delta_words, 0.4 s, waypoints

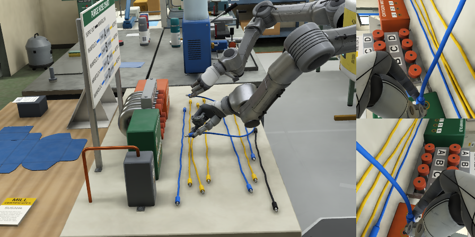R 31 632 1857, -71 63 31, -38 3 -92, 1, tips 17 39 135, 17 62 135, 7 49 68, -11 46 60. L 22 628 1428, -74 61 -28, 34 -2 -94, 1, tips 16 -38 134, 17 -61 135, 7 -49 67, -11 -47 60. Base. Camera 724, -2 37 93, 100 5 0

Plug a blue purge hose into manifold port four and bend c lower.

R left 34 down 1 near 96 ccw 10 tipright 1 close 1t504531487i506469485m500500499r500499501 L left 30 down 1 away 4 cw 10 close 1t503469487i506530485m500500500r500500500 B500500500
